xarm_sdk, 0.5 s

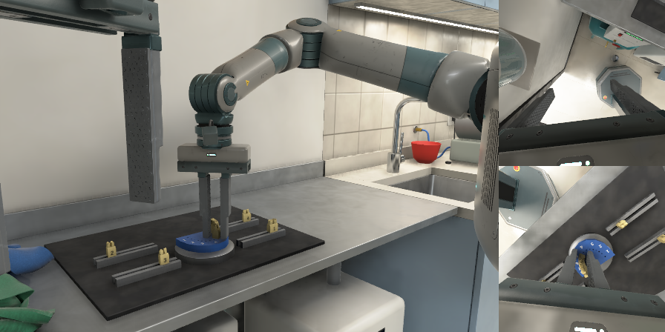R 565 -43 59, 0 0 -100, 98 22 0, 23. L 430 436 253, 0 0 -100, 0 -100 0, 128. Base. Camera 233 643 336, 35 -92 -19, -93 -36 0
right.set_servo_cartesian([564.7, -43.2, 58.5, -179.9, 0.1, 102.8])
right.set_gripper_position(150)
left.set_servo_cartesian([429.8, 436.0, 253.2, 179.9, 0.0, 0.0])
left.set_gripper_position(850)
base.move(0.0, 0.0, 0.0)

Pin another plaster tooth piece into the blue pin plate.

right.set_servo_cartesian([565.0, -46.7, 83.2, -180.3, 0.0, 101.8])
left.set_servo_cartesian([429.9, 436.0, 253.3, 180.0, 0.0, 0.0])
base.move(-0.1, 0.1, 0.0)
